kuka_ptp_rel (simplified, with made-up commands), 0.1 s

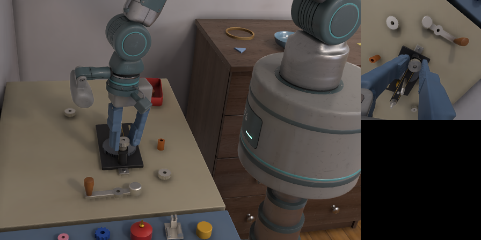R joints -18 39 115 1 23 88, 513 156 69, 6 2 -100, 94 32 7, 27. Torso joints 257. Base. Camera 523 991 652, -15 -84 -52, -99 11 10

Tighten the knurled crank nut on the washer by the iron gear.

PTP_REL {A1 -0.16, A2 -0.10, A3 0.29, A4 -2.28, A5 -0.35, A6 13.97}
GRIP(19.5)
